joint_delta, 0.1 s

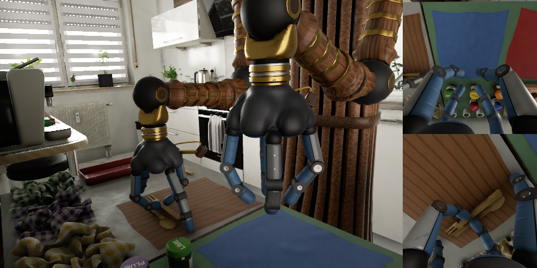R joints -44 17 42 83 -11 -96 13, 639 -113 776, -1 0 -100, 98 -17 -1, 8, tips 0 -14 162, 122 0 174, 0 13 162, -130 0 170. L joints -5 16 -1 98 0 -113 -49, 645 193 898, 0 0 -100, -57 82 0, 44, tips 0 32 179, 31 0 179, 0 -32 179, -32 0 179. Torso joints 499. Base. Camera 1019 409 1100, -70 -68 -22, -69 72 -5

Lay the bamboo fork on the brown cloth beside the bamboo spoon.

R502500500497500503499492t500502498i500500500m500496497r498500499 L500500500500500500500499t500500500i500500500m500500500r500500500
